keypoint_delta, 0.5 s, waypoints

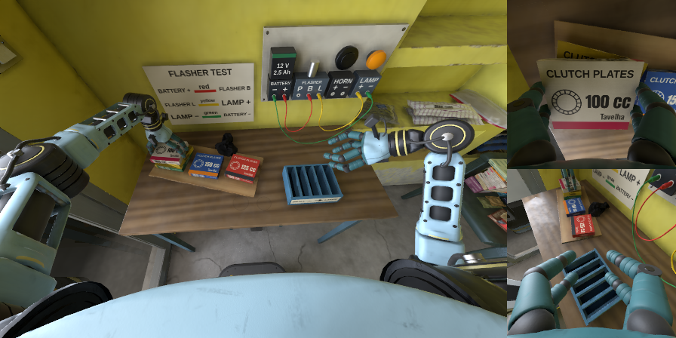R 235 389 316, -69 64 34, 44 0 90, 41, tips 19 -29 131, 19 29 131, -19 29 131, -19 -29 131. L -352 548 457, -1 100 0, 100 1 -10, 112, tips 19 66 129, 19 -69 128, -19 -69 129, -19 66 129. Base. Head -4 56. Camera 619, 0 83 55, 100 0 0

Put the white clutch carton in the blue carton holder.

R482494506493494498503504502t500500501i500500500m500500500r500500500 L510448493496498503513500516t500474505i500545505m500546505r500457504 B500500500 E500499
